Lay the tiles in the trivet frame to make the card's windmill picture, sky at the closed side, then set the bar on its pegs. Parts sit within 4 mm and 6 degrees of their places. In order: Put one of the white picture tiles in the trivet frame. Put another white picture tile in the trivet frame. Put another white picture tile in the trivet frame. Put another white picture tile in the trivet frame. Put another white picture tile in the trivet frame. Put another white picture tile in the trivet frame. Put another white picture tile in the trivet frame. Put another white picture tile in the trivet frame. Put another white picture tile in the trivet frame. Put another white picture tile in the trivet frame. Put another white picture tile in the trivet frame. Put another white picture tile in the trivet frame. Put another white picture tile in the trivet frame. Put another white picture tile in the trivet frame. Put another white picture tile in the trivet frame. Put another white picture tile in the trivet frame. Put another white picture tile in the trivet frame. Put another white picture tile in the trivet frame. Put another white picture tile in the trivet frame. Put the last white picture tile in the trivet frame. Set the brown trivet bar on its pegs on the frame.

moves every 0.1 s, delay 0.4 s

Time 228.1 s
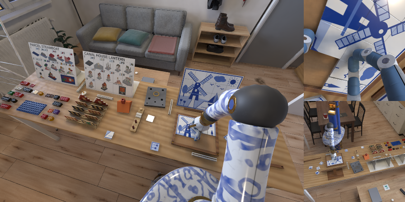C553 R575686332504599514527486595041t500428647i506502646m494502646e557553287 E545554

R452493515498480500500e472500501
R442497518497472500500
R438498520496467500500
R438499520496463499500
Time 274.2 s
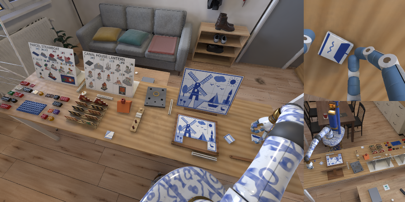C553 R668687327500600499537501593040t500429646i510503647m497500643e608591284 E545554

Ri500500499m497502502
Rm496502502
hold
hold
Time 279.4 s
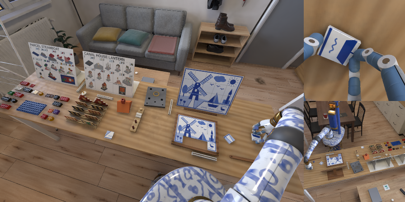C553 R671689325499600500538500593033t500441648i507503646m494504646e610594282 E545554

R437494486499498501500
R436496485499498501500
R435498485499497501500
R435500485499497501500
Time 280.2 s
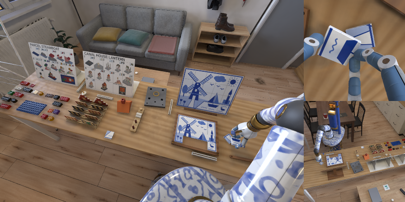C553 R626680315500600500532500595033t500441648i507504647m494504646e586558281 E545554

R444503487500498501500
R454505489500498501500
R469509495
R483512500
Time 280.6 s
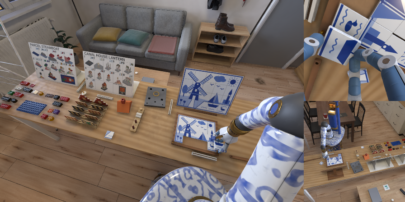C553 R599681309500600500529500596033t500441648i507504647m494504646e573549278 E545554

R493509501
hold
hold
hold
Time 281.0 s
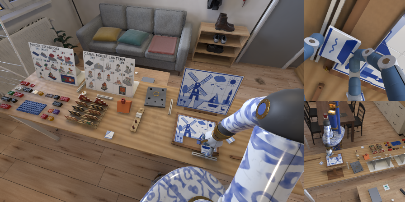C553 R581684306500600500527500596033t500441648i507504647m494504646e564547279 E545554

hold
R501501504496500501500
R502502508493501502500
R502504508494501501500
R502505506
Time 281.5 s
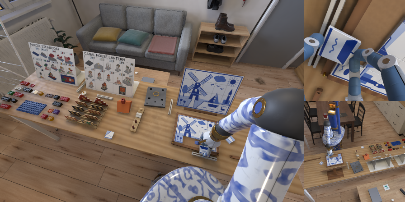C553 R580685306500600500527500596033t500441648i507504647m494504646e564547279 E545554

R501506504500500500500
R501505503
R501504501
R501503500
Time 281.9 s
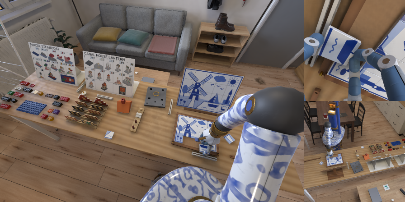C553 R581686308498600493528507596033t500441648i507504647m494504646e563550283 E545554

R502502499
R503501499
Ri497499499
hold
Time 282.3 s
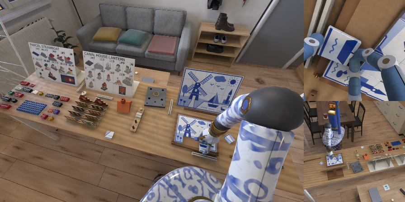C553 R582689309498600493528508596033t500441648i507504647m494504646e564553285 E545554

hold
Rt500494499i498499499
hold
Rt500494499i498500499
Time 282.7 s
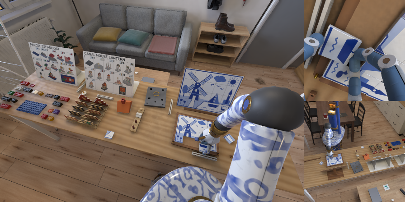C553 R582689309498600493528507596033t500441648i508504647m495504646e564553285 E545554

Rt500495499
R500501499t500497500
hold
hold
Rt500499500i499500500
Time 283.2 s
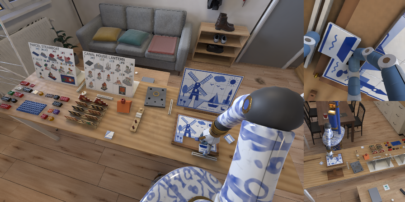C553 R582689309498600493528507596037t500435647i508503646m495502646e564553285 E545554

hold
Rt500499500
Rt500499500
Rt500499500
R500500499501500500500t500499500
R499495499508500498500t500499500
R498490499515500496500t500499500
R499490500515500495500t500498500
R500493505511500497500t500498500m503499498
R502498510
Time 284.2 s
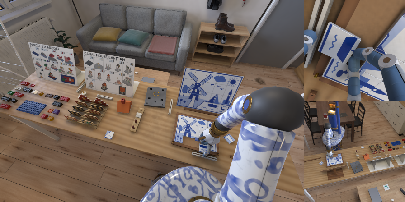C553 R582689309498600495528505596040t500431647i508503646m495502646e565551283 E545554

R504501513
R504502513m503499498
R504501512500500499500
R503500509
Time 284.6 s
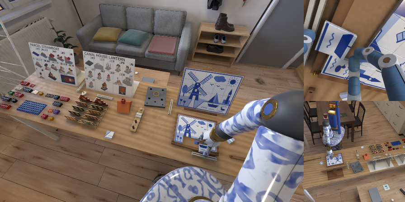C553 R582685311504599514528486595041t500429647i509503647m496502645e568547277 E545554

R502500506501500500500t500500499m503499498
R501500503
Rt500501500i498500499m503499498
Rm503499498
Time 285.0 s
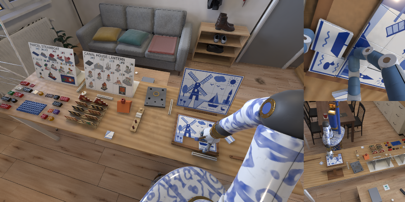C553 R584686316504599514527486595041t500428647i509503647m496501644e567549280 E545554

Rt500503501
R500499499t500503501m503499498
R500499497
R498497494t500502501
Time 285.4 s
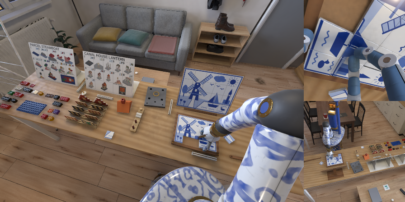C553 R584686317504599514528485595041t500427646i509503647m497501644e568549280 E545554

R494489496m503499498
R488481500t500499500
R471478503499500500500
R453479505m503500498
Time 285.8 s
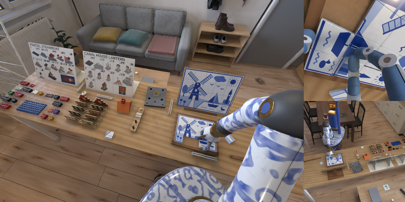C553 R584686317504599514528485595040t500430647i510503647m497500643e568549279 E545554

R440485506498499500500
R435491506m503500498
R434496507498499501500m503500498
R432497507e454503495
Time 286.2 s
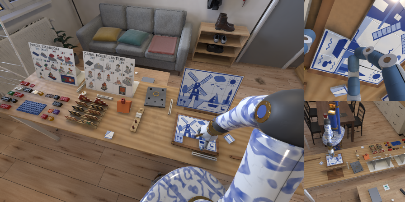C553 R575678317504599514528486595040t500429647i510503647m498500642e560544275 E545554

R432498507498499501500m503500498
R432499506498499501500m504499498
R433499507498499501500
R433499506498499501500
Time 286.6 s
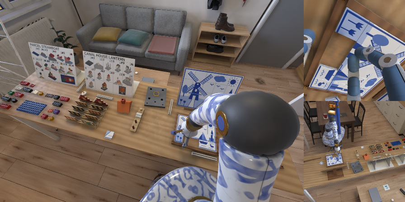C553 R548675320504599511527488596039t500429647i510503647m498499641e540542273 E545554

R433500506498499501500m503500498
R433500507498499502500
R433500507498499502500
R434500507498499501500
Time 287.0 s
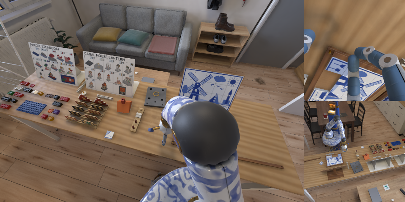C553 R516674323503600508526492596039t500429647i510503647m499499641e518546270 E545554

R434501507498499501500
R434502507498499502500
R434502507e471530501
R434503507499499501500
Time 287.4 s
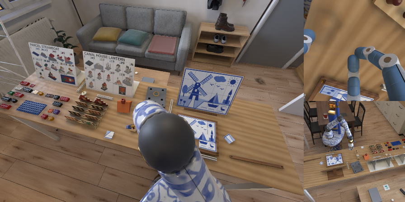C553 R487674326502600504525495597039t500429647i510503647m499499641e504554269 E545554

R433505506499499501500
R436508507499499501500
R445515507499500502500
R455521506499500502500
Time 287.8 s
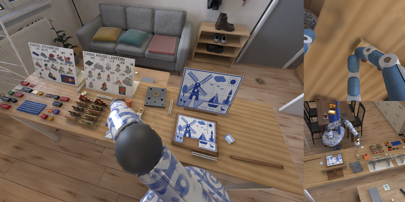C553 R462675329501600502524498597039t500429647i510503647m499499641e495563270 E545554

R471522504
R486520503
R496512502
R499504502
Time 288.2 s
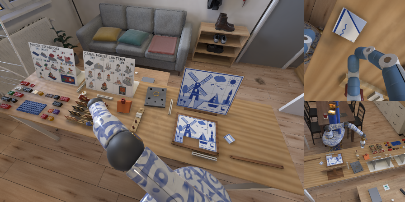C553 R437680331501600499523500597039t500429647i510503647m499499641e485582274 E545554

hold
hold
hold
hold
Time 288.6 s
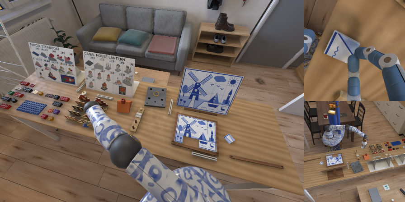C553 R430686332500600499523501597039t500429647i510503647m499499641e482596277 E545554

hold
R501499501
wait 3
Ri500503500m497503503
hold
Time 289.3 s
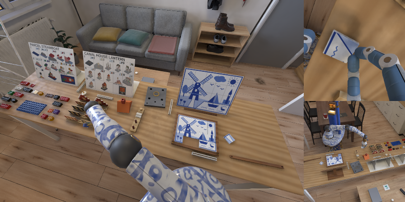C553 R431686333500600499523501597039t500429647i510503647m499499641e482595277 E545554

hold
Rm497503502
Ri500500499m497503502
Rm497503502
Rm497502502
Rm497502501
Rm497501501
